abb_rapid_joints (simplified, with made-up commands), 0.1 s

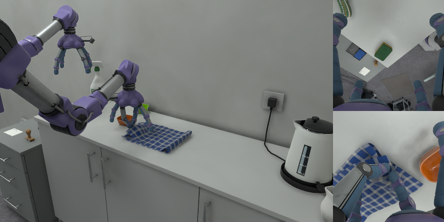R joints 35 -5 71 48 -136 55, 672 -212 51, 0 0 -100, 100 -4 0, 0, tips 0 -10 179, 115 0 177, -1 10 179, -117 0 177. L joints 64 -6 54 71 -164 159, 753 194 274, 0 0 -100, -16 -99 0, 195, tips 0 110 179, 110 0 179, 0 -110 179, -110 0 179. Camera -331 -893 600, 84 41 -37, 44 -90 0
T_ROB_R: MoveAbsJ [35.5,-4.9,71.5,47.6,-136.5,55.1], v10, fine, tool0;
T_ROB_R: g_MoveTo 0.0;
T_ROB_R: Set_thumb [0.0,-9.6,178.7];
T_ROB_R: Set_index [115.2,0.0,177.0];
T_ROB_R: Set_middle [-1.4,9.5,179.2];
T_ROB_R: Set_ring [-116.8,0.3,176.7];
T_ROB_L: MoveAbsJ [63.9,-5.9,53.9,71.2,-164.0,159.0], v10, fine, tool0;
T_ROB_L: g_MoveTo 195.4;
T_ROB_L: Set_thumb [0.0,109.8,178.8];
T_ROB_L: Set_index [109.9,0.0,178.8];
T_ROB_L: Set_middle [0.0,-109.8,178.8];
T_ROB_L: Set_ring [-109.9,0.0,178.8];

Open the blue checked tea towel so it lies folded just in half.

T_ROB_R: MoveAbsJ [36.2,-4.4,70.9,48.2,-136.8,52.7], v30, fine, tool0;
T_ROB_R: Set_thumb [0.0,17.6,159.8];
T_ROB_R: Set_index [115.9,0.0,177.2];
T_ROB_R: Set_middle [-0.3,-29.8,148.2];
T_ROB_R: Set_ring [-116.2,0.3,177.2];
T_ROB_L: MoveAbsJ [64.0,-5.9,53.9,71.1,-163.9,158.9], v10, fine, tool0;
